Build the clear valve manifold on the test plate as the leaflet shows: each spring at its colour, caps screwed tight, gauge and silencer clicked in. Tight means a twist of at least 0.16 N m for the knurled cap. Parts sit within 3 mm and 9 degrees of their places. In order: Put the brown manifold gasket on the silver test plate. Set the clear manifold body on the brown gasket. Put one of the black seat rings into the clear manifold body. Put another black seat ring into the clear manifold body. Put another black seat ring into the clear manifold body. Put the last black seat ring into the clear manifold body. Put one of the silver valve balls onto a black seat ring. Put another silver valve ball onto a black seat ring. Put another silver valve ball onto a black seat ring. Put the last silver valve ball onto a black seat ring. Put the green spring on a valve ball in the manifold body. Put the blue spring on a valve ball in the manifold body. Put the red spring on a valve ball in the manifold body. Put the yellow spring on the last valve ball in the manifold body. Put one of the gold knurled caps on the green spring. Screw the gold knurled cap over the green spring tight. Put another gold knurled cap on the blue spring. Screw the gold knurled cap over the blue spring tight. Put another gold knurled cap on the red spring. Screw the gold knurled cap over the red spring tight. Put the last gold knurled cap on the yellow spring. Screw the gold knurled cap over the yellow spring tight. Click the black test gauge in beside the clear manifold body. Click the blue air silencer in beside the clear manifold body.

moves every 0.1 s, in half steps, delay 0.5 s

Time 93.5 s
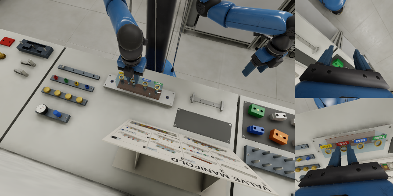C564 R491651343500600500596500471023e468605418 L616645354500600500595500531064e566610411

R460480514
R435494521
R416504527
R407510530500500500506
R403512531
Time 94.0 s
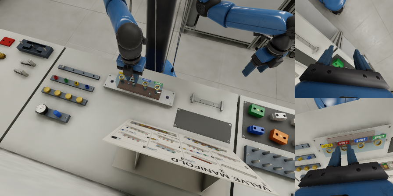C564 R490649343500600500596500471023e468605418 L616645354500600500595500531064e566610411

R403512531
R403512531
R405512531
R403512531
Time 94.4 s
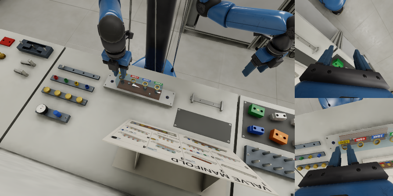C564 R476648348500600500596500471023e464607424 L616645354500600500595500531064e566610411

R403512531
R403512531
R402512529
R403512531
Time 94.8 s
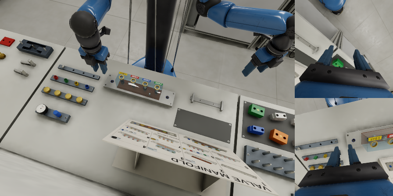C564 R454651355501600500596499471029e459609432 L616645354500600500595500531064e566610411

R405512531
R412514526
R423516523
R443520517
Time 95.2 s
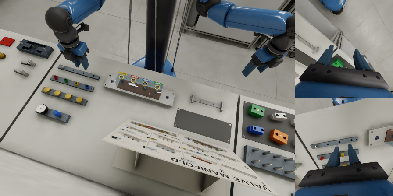C564 R433654362501600500596499471029e457610437 L616645354500600500595500531064e566610411

R462524511
R481520506
R494514500
hold
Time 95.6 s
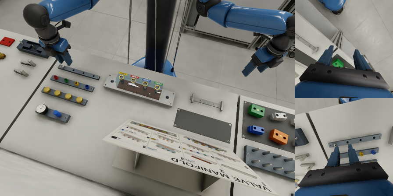C564 R413657368501600500596499471029e454609436 L616645354500600500595500531064e566610411

hold
hold
R502512499
R502522499
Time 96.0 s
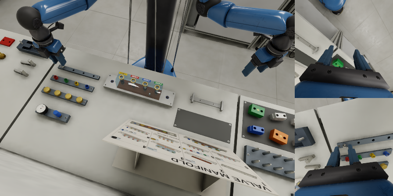C564 R406661371500600500596499471029e452609436 L616645354500600500595500531064e566610411

R502524499
R502522499
R502518499
R500510500
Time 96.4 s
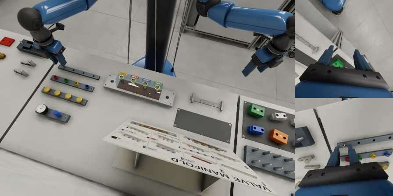C564 R406662370500600500596500471029e452609435 L616645354500600500595500531064e566610411

R500504500
hold
hold
R500500500500500500472
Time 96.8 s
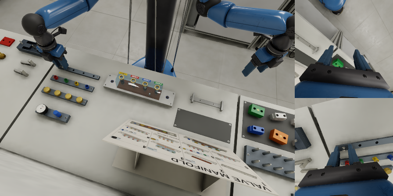C564 R406667370500600500596500471029e452609436 L616645354500600500595500531064e566610411

hold
hold
hold
hold
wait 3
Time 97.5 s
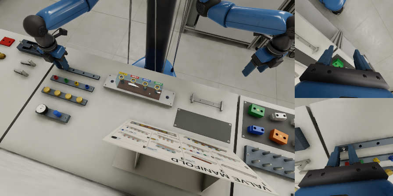C564 R407669370500600500596500471029e452609436 L616645354500600500595500531064e566610411

R504490499
R513482496
R536478489
R559476482
R579474476
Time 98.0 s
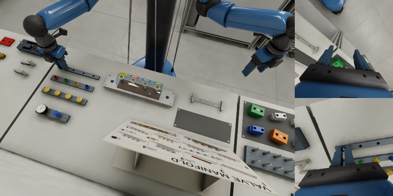C564 R406669370500600500596500471013e452609436 L616645354500600500595500531064e566610411

R591474471
R595474469
R595474469
R597474469
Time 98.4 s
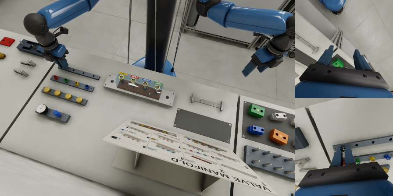C564 R410665369500600500596500471013e453609436 L616645354500600500595500531064e566610411

R597474469
R595474467
R595472467
R597474467
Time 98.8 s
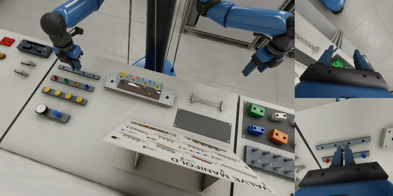C564 R429660363499600500596501471013e456610438 L616645354500600500595500531064e566610411

R593476470
R582478473
R568480477
R553488482
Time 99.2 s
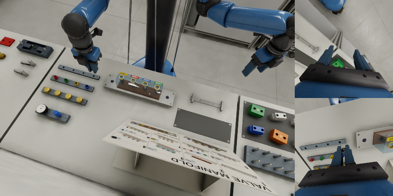C564 R450654356499600500596501471013e458609434 L616645354500600500595500531064e566610411

R538496487
R521502494
R506506498
hold
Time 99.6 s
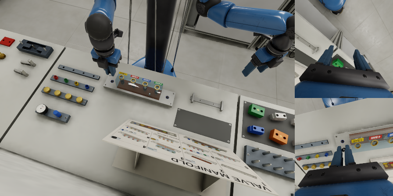C564 R470649350499600500596501471013e462608427 L616645354500600500595500531064e566610411

hold
hold
R500508500
R500516500
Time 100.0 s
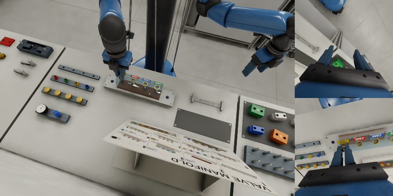C564 R479647347500600500596500471013e464607423 L616645354500600500595500531064e566610411

R501514502
R500508500
R500504500
hold
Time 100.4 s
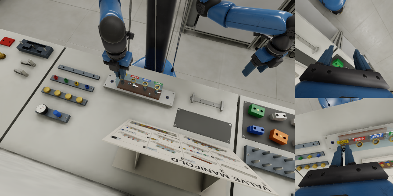C564 R479648347500600500596500471013e464607423 L616645354500600500595500531064e566610411

hold
R500500500500500500510
hold
hold
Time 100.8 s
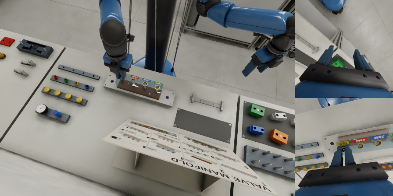C564 R479651347500600500596500471013e464607424 L616645354500600500595500531064e566610411

hold
hold
hold
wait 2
R494488502
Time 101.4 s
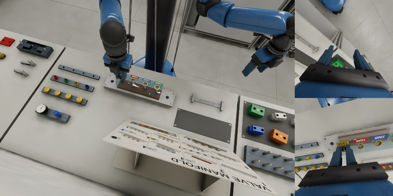C564 R479651347500600500596500471023e464607424 L616645354500600500595500531064e566610411

R484478503
R459484502
R432498504500500500507
R414508505
